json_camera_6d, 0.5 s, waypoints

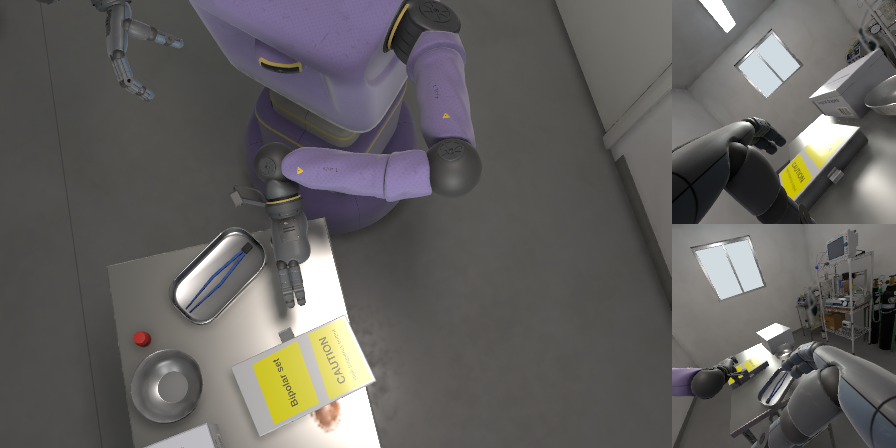R -289 -258 1120, 75 49 45, -46 87 -18, 83, tips 17 -11 104, 26 92 107, 7 92 107. L -79 92 1185, 10 68 73, -21 -70 68, 83, tips 17 11 104, 26 -92 106, 7 -92 106. Camera 1302, 1 -28 -96
{"right": {"position": [-0.289, -0.258, 1.120], "rotation": [0.480, 0.073, -0.874, -0.464, 0.867, -0.182], "gripper": 0.083, "thumb": [0.017, -0.011, 0.104], "index": [0.026, 0.092, 0.107], "middle": [0.007, 0.092, 0.107]}, "left": {"position": [-0.079, 0.092, 1.185], "rotation": [-0.974, 0.216, -0.074, -0.207, -0.699, 0.684], "gripper": 0.083, "thumb": [0.017, 0.011, 0.104], "index": [0.026, -0.092, 0.106], "middle": [0.007, -0.092, 0.106]}}

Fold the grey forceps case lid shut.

{"done": true}
